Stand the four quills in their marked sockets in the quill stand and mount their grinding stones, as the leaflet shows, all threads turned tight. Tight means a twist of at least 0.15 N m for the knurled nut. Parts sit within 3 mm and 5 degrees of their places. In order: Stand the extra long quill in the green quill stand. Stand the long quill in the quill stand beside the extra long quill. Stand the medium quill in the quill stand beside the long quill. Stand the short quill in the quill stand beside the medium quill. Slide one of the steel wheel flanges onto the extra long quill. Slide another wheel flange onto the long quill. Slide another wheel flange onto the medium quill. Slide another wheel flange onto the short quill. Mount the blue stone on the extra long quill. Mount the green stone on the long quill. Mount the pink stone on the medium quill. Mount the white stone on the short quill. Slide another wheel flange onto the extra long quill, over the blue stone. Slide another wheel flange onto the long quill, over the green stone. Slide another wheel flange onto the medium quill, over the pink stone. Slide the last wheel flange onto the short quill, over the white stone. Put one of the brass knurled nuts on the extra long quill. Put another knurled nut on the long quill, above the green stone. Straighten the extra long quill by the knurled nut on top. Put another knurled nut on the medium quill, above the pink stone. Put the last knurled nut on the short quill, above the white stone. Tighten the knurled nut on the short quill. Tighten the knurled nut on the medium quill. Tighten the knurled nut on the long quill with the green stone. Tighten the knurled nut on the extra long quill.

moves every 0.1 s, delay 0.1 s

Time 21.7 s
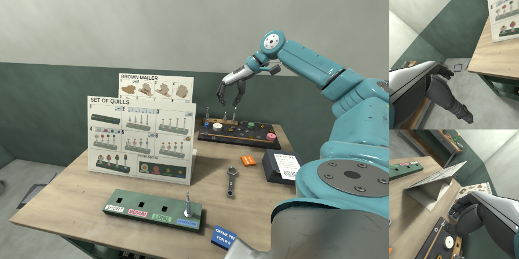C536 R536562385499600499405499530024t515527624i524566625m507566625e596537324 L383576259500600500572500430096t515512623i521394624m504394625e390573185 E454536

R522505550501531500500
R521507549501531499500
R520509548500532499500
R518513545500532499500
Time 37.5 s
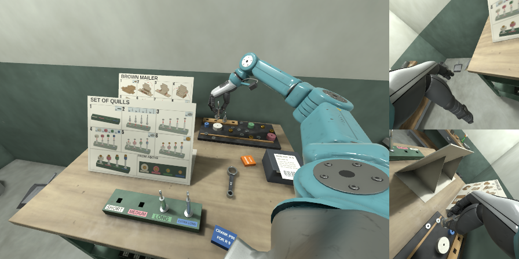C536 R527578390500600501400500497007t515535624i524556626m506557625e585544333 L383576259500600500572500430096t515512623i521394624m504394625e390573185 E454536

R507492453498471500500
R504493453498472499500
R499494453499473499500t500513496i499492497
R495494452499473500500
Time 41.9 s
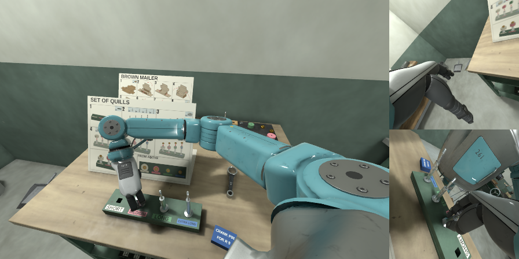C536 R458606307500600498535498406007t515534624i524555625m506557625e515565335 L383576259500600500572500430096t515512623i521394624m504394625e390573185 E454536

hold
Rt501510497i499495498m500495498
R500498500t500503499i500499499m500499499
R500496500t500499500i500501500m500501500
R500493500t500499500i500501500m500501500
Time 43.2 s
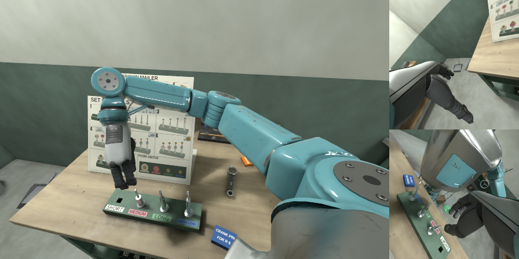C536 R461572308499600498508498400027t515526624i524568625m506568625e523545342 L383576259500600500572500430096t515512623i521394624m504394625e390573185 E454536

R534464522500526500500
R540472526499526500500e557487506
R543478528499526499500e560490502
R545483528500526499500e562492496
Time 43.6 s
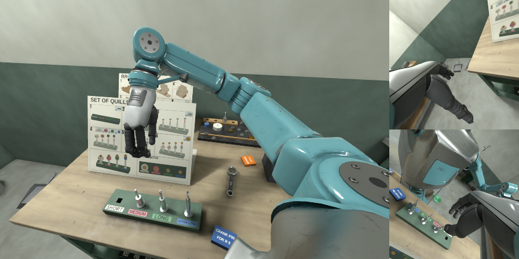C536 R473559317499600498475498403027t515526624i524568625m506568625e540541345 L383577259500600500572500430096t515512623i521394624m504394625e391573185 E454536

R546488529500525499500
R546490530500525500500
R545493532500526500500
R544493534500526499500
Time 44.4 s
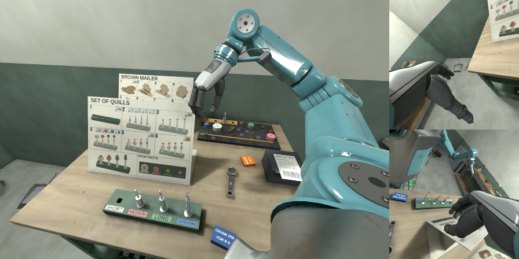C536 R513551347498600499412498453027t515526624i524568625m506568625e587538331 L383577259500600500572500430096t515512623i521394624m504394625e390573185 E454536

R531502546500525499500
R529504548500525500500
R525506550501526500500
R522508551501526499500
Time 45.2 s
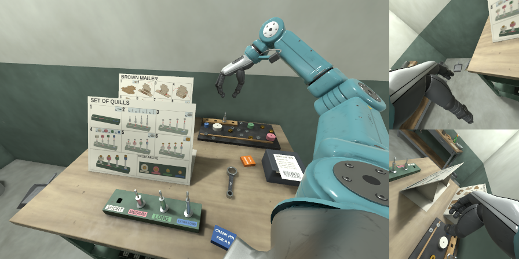C536 R534556389499600500404499527027t515526624i524568625m506568625e588539331 L383577259500600500572500430096t515512623i521394624m504394625e390573185 E454536

R510517551501526500500
R510520549501526499500
R509524546501526499500
R507528543501526499500
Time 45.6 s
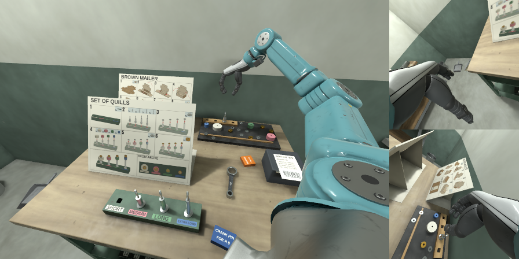C536 R539563410499600499421500562027t515526624i524568625m506568625e580541336 L383577259500600500572500430096t515512623i521394624m504394625e390573185 E454536

R506534537501527499500
R504539530501526499500
R503543521501526500500e499509501
R501545514501526500500e502508500
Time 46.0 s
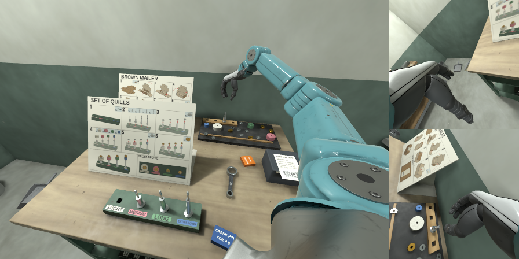C536 R542578424500600499450501587027t515526624i524568625m506568625e576544338 L383577259500600500572500430096t515512623i521394624m504394625e390573185 E454536

R499546507501522500500
R498546502501517500500
R499541500500510500500
R499533499
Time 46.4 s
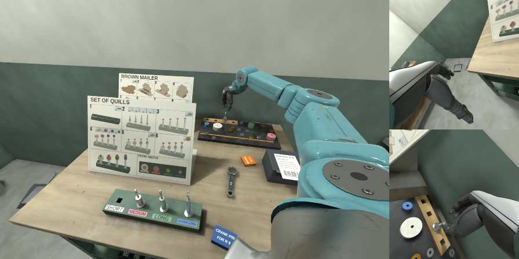C536 R543597427500600500478500598027t515526624i524568625m506568625e577548337 L383576259500600500572500430096t515512623i521394624m504394625e390573185 E454536

R499519500
R499507500
hold
hold
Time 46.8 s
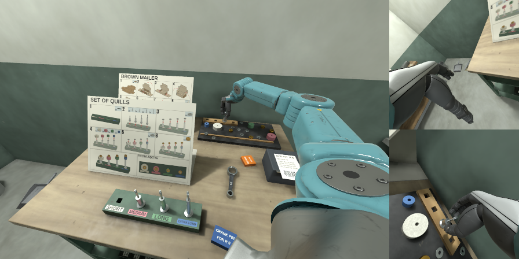C536 R542603427500600500480500598027t515526624i524568625m506568625e576549337 L383576259500600500572500430096t515512623i521394624m504394625e390573185 E454536

R500509500t500504501i500496500m500495500
R500517499
R500515499t500504500i500495500m500495500
R500507500t500505500i500495500m500495500
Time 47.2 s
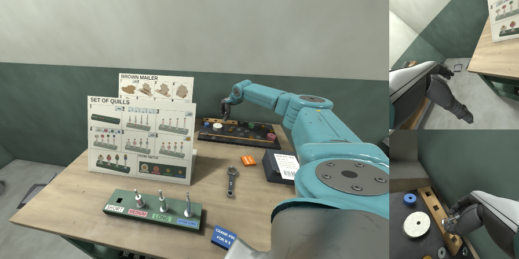C536 R542608427500600500479500598021t515529625i524565625m506564626e576550337 L383576259500600500572500430096t515512623i521394624m504394625e390573185 E454536

Rt500505500i500495500m500495500
R500501500t500505500i500495500m500495500
Rt500500499i500495500m500499500
Rt500502499i500499500m500498499
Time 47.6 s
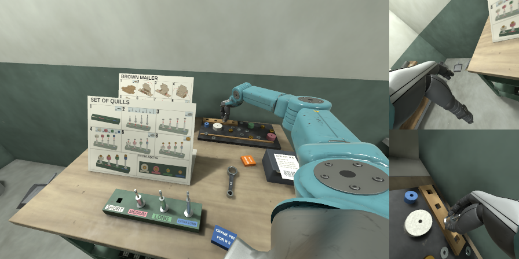C536 R542609427500600500479500598012t515532625i524559626m506559626e576551337 L383576259500600500572500430096t515512623i521394624m504394625e390573185 E454536

Rt501508498i499498499m500496498
Rt501515496i499496498m500494497
Rt501514496
R500498500i499495498
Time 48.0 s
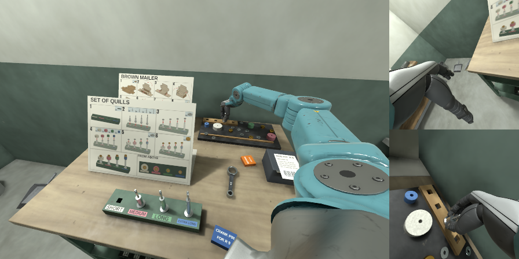C536 R542609427500600500479500598010t515534624i524559625m506559625e576551337 L383576259500600500572500430096t515512623i521394624m504394625e390573185 E454536

R500486500500499500500t501512497
R500470500500498500500m500494497
R500456500500495500500
R499447499500491500500t501512496i499494498m500493497
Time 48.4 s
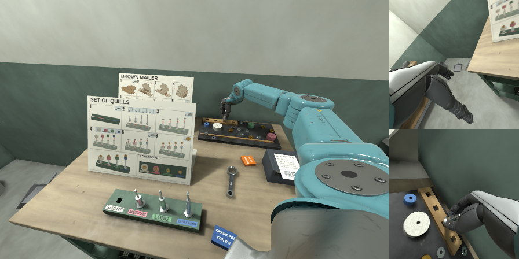C536 R542601427500600500477500597010t515534625i524559625m506559625e577548337 L383576259500600500572500430096t515512623i521394624m504394625e390573185 E454536

R498444496500489500500t501514495i499493498
R496444492500489500500t501516495m499492497
R494445486500490500500
R491448480500490500500i498492497m499491496
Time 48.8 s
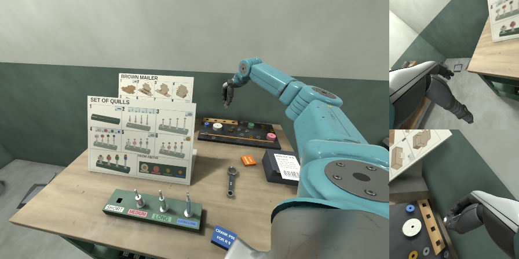C536 R541577424500600500462500593010t516534624i524559625m506559626e578543337 L383576259500600500572500430096t515512623i521394624m504394625e390573185 E454536

R488452474500491500500
R486455469499491500500e508488496
R484460463499491500500
R482465459500492500500
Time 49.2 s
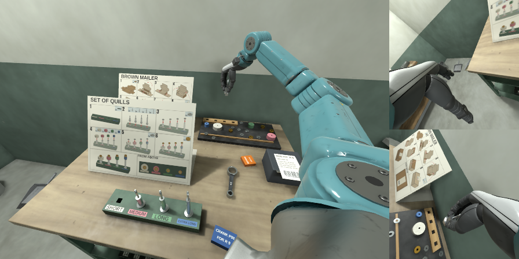C536 R536557413500600500450500587010t515534625i524559625m506559625e581538335 L383576259500600500572500430096t515512623i521394624m504394625e390573185 E454536

R481471456499493500500
R479475454499493500500
R478479452499494500500
R477482451499494501500
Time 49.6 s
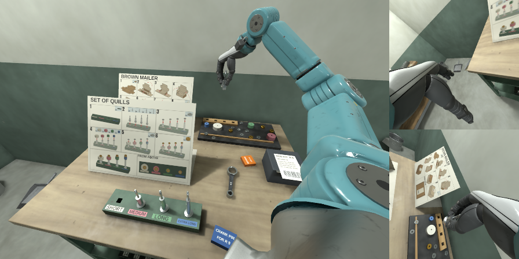C536 R528545394501600501441500581010t515534625i524559625m506559625e585537332 L383576259500600500572500430096t515512623i521394624m504394625e390573185 E454536

R475485451499495501500
R473488451499496500500
R469492451499497500500
R467496452
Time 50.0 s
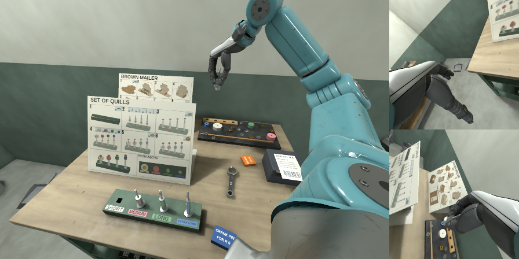C536 R518539373501600501436499577010t515534625i524559625m506559625e584536333 L383576259500600500572500430096t515512623i521394624m504394625e390573185 E454536

R465499454499499501500
R463502456e479494512
R461506458e473492513
R460509460499500500500e468493514
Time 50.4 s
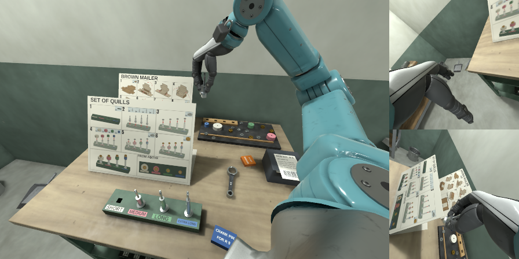C536 R503539354500600501435499576010t515534625i524559625m506559625e575534338 L383577259500600500572500430096t515512623i521394624m504394625e390573185 E454536

R459513463499501500500e461494514
R458516465499503500500e458494513
R457518467499504500500e457490510
R457520470499504500500e456487506
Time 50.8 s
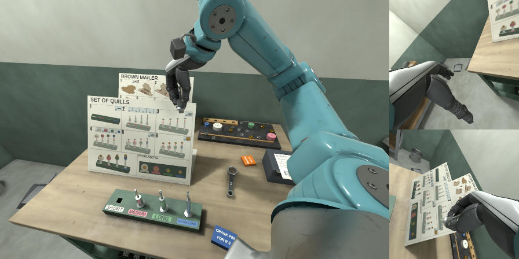C536 R487544340500600500437500577010t515534625i524559625m506559625e563532342 L383576259500600500572500430096t515512623i521394624m504394625e390573185 E454536

R457523472500505501500e457486503
R456524474500506501500e455485500
R457525474500506501500t500515495e453484496
R459526475500507500500e452488494
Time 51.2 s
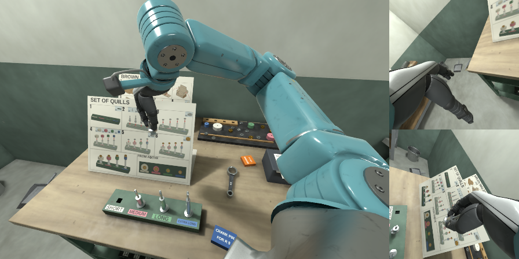C536 R469553327500600500443500582010t515534625i524559625m506559625e543526343 L383577259500600500572500430096t515512623i521394624m504394625e390573185 E454536

R461529476500508500500e452494492
R463532478500508501500e454494488
R467535480500508501500e456500486
R471537482500509501500e459509487
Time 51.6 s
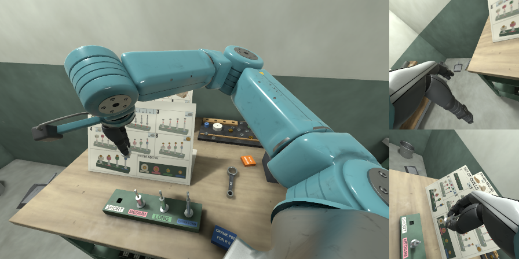C536 R450568316500600500454500589010t515534625i524559625m506559625e518523338 L383577259500600500572500430096t515512623i521394624m504394625e391573185 E454536

R475541486499510500500
R480543489500510500500
R487544492500510501500
R493544495500510501500
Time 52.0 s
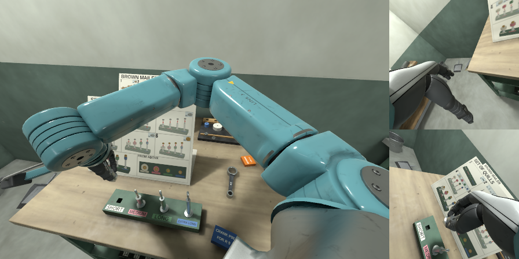C536 R440585310501600500467500594010t515534625i524559625m506559625e503532333 L383577259500600500572500430096t515512623i521394624m504394625e390573185 E454536

R497541498500508500500e487522494
R499534499500506500500e492517496
R500519500
hold
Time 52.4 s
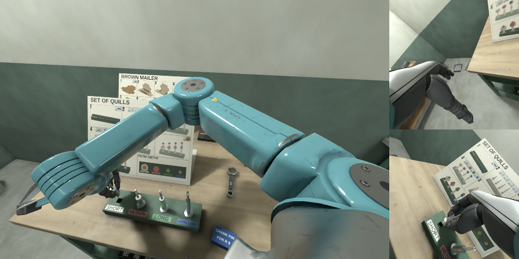C536 R439601310501600500478501597010t515534625i524559625m506559625e499539331 L383577259500600500572500430096t515512623i521394624m504394625e390573185 E454536

hold
hold
R500500500
R500502500
R500504499501501500500
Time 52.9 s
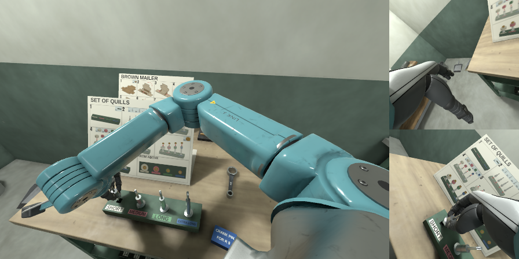C536 R439602310500600500478500597010t515534625i524559625m506559625e499540331 L383577259500600500572500430096t515512623i521394624m504394625e390573185 E454536

R500505499
R500506500
R500506500
R500506500
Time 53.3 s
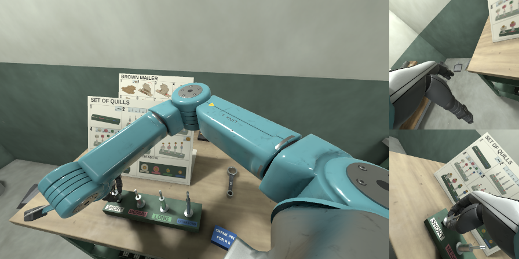C536 R439605310500600500478500598010t515534625i524559625m506559625e499541331 L383577259500600500572500430096t515512623i521394624m504394625e390573185 E454536

R500505500
R500505500
R500506500
R500506500
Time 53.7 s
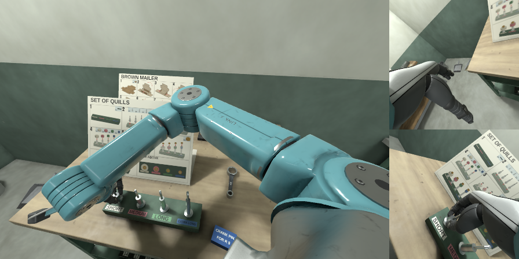C536 R439607309500600501478500598010t515534625i524559625m506559625e498543330 L383577259500600500572500430096t515512623i521394624m504394625e390573185 E454536

R500504500
R500502500
hold
hold
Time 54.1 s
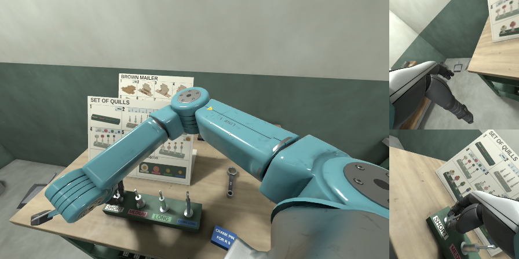C536 R439609310500600501478499598010t515534624i524559625m506559625e498544330 L383577259500600500572500430096t515512623i521394624m504394625e390573185 E454536

R500499500t500513496i499494498m500493498
R500498500t500505498i500497499m500497499
R500496500t500499500i500501500m500500499
R500493500t500499500m500501499
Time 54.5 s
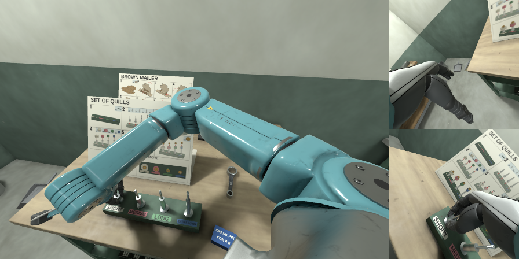C536 R439608310500600501478500598012t515533625i524559625m506559626e498543330 L383577259500600500572500430096t515512623i521394624m504394625e390573185 E454536

R500484500t500499500i500502500m500502500
R500474500t500498500i500502500m500502500
R500469500t500496500i500505500m500505500e501476500
R500471500t500493500i500507500m500507500e501468498
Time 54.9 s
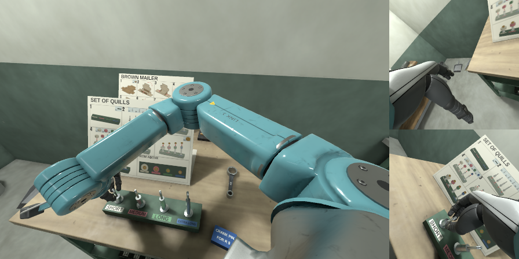C536 R439600309500600501478499598016t515531625i524562625m506562625e499540331 L383577259500600500572500430096t515512623i521394624m504394625e390573185 E454536

R500482500e500477497
R500493500
hold
R500500500
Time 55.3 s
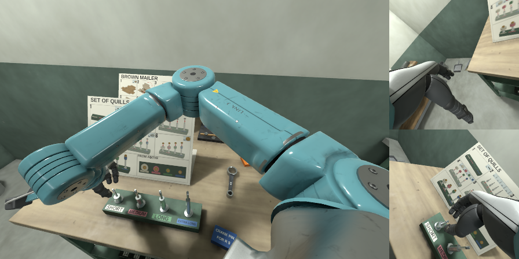C536 R439593309500600501478500598028t515525625i524568625m506568626e499531330 L383577259500600500572500430096t515512623i521394624m504394625e390573185 E454536

Ri500501500
Rt500496501i499506502m500497498
Rt500485502i497518503m499484486
Rt500473501i496525501m499478470
Rt501471498i494528497m500481459
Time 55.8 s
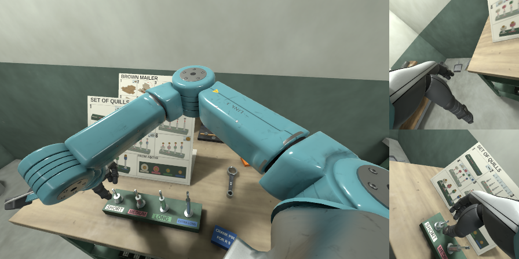C536 R439593309500600501478500598044t514510627i521586628m505552610e499531330 L383576259500600500572500430096t515512623i521394624m504394625e390573185 E454536

Rt501478496i494520495m501492466
Rm501498484
Rm501499494
Rm500500496
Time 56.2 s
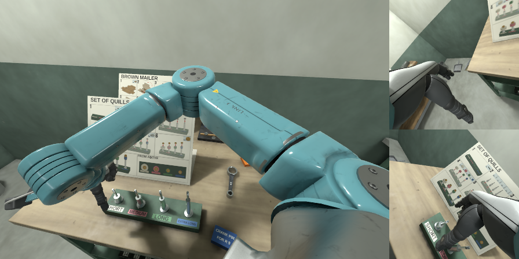C536 R439593309500600501478500598069t515489623i516602625m506543578e499531330 L383576259500600500572500430096t515512623i521394624m504394625e390573185 E454536

hold
hold
hold
R500482500501492500500t500507501i500499500
R500464501500484500500t500513501i500493500
